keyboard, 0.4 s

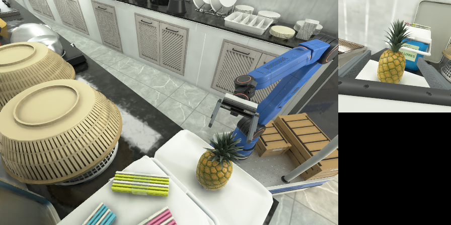R 230 474 350, -46 3 -89, -89 -5 46, 128. Camera 651, 2 74 68, 100 -3 0

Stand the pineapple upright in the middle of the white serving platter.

> d3 r1 w7
